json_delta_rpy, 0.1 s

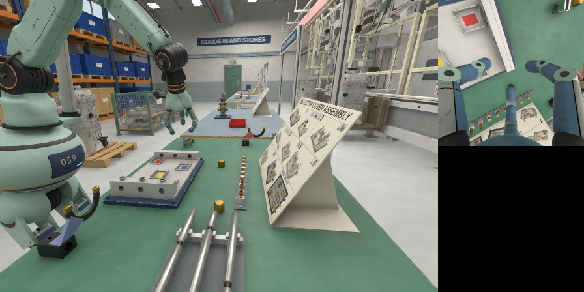R 498 101 963, -6 39 -92, 72 66 23, 57, tips 0 -42 146, 29 17 145, -29 17 145. Base. Camera 751 -628 1120, -15 94 -29, 99 15 -2

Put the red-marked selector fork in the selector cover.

{"arm": {"position": {"x": 6.7, "y": -0.7, "z": -12.2}, "rotation": {"roll": 1.2, "pitch": 1.2, "yaw": -1.2}, "grip": 0.28, "thumb": {"thumb_x": 0.0, "thumb_y": 11.8, "thumb_z": -2.5}, "index": {"index_x": -13.1, "index_y": -7.3, "index_z": -4.0}, "middle": {"middle_x": 13.1, "middle_y": -7.3, "middle_z": -4.0}}}
